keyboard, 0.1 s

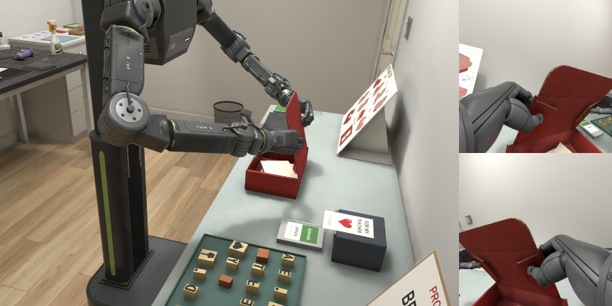R 199 461 1048, 38 48 79, 92 -27 -28, 1, tips 14 35 102, 19 48 105, 4 49 104, -10 49 102, -23 49 92. L 249 463 1209, -14 48 -87, -92 27 30, 1, tips 13 -35 102, 18 -48 104, 3 -49 104, -11 -51 101, -23 -48 92. Base. Camera 1430, 2 44 90, 100 -5 0

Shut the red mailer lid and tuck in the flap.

R> a8 f7 w1 k1 l4 x1 L> a7 f6 w2 k1 l4 x1 thumb 0 -3 -2 middle 1 2 0
